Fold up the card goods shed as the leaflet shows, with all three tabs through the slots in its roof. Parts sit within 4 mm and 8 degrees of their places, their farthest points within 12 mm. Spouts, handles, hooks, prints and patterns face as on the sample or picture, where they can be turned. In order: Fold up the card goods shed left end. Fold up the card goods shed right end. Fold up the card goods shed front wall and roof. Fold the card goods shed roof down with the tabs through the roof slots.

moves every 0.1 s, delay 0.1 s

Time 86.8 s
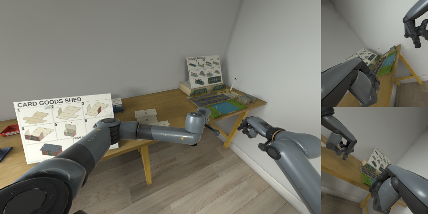C534 R607602350497586550495449586000t524543581i523547624m506544575r487540566e609606223 L565601371527587542453550427000t526458581i523454623m506456575r487460567e451580327 E521534

R499503506 L498504506 B543502558
R498502504 B549503564
R498500501 B549503564
B543502556
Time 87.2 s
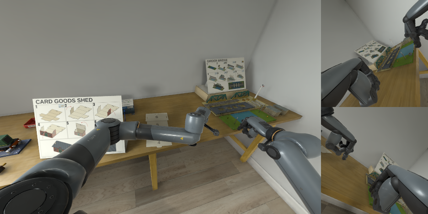C534 R607603350497586550495450586000t524543581i523547624m506544575r487540566e608606222 L565602371527587542453550427000t526458581i523454623m506456575r487460567e450579325 E521534

B534502543
B522501528
R501498496 B508501511
L501498496 B497500509
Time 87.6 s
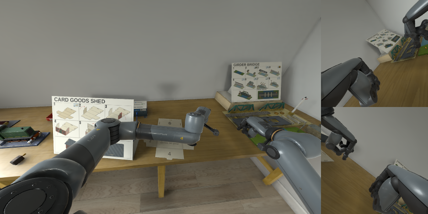C534 R607603350497587550495450587000t524543581i523547624m506544575r487540566e608606221 L565602371527587542453549427000t526458581i523454623m506456575r487460567e450579325 E521534

R501497495 B491500523
R499498499 L499498498 B486500542
L496500502 B482499558
R496499502 L496500502 B479499568
